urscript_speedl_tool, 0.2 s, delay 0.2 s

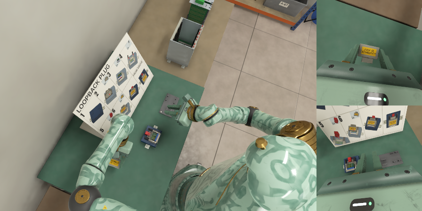R 131 934 355, -68 66 33, 43 -1 90, 19. L -100 986 132, -18 82 -55, -95 1 32, 57. Base. Camera 1075, 8 93 37, 100 -9 0

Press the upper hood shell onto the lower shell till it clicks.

speedl(in_tool([-0.001, 0.004, -0.006, 0.00, 0.00, 0.00]), a=5) # right
rq_move(211) # right
speedl(in_tool([-0.049, -0.083, -0.036, 0.41, -0.04, -0.56]), a=5) # left
rq_move(146) # left
set_base([0.000, 0.000, 0.00])
